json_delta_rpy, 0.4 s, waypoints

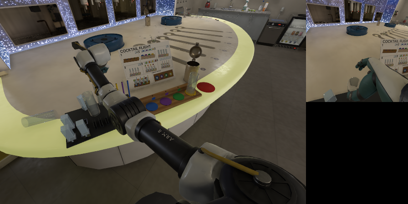R 779 -157 220, 30 40 -86, 80 -60 0, 76, tips 15 1 124, 24 92 126, 7 92 125, -10 40 66, -22 39 60. Base. Head -35 41. Camera 67 -51 595, 60 -43 -67, -58 -81 1

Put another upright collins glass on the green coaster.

{"arm": {"position": {"x": 0.8, "y": -0.8, "z": -7.0}, "rotation": {"roll": 0.0, "pitch": 0.1, "yaw": 0.2}, "grip": 0.80, "thumb": {"thumb_x": -0.4, "thumb_y": -0.5, "thumb_z": 0.0}, "index": {"index_x": 0.0, "index_y": 0.2, "index_z": 0.0}, "middle": {"middle_x": 0.0, "middle_y": 0.2, "middle_z": 0.0}, "ring": {"ring_x": -0.1, "ring_y": 0.6, "ring_z": -0.4}, "little": {"little_x": 0.7, "little_y": 0.5, "little_z": 0.0}}, "base": {"forward": 0.7, "left": 0.3, "turn_left": 0.0}, "head": {"pan": 0.1, "tilt": 0.0}}
